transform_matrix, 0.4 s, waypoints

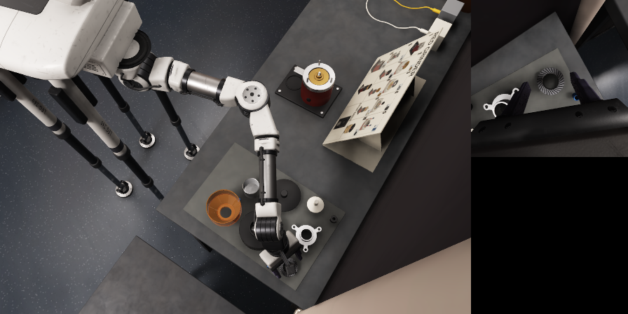R 827 -361 48, 33 -20 -92, -52 -85 0, 74. Base. Camera 834 -534 1324, -20 33 -92, 94 34 -8
matrix: 0.787 -0.522 0.330 0.827 -0.483 -0.853 -0.197 -0.361 0.384 -0.004 -0.923 0.048; gripper: 0.074
base: 0.000 0.000 0.000

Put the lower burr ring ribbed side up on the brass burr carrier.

matrix: 0.783 -0.526 0.332 0.829 -0.486 -0.850 -0.201 -0.362 0.388 -0.004 -0.922 0.022
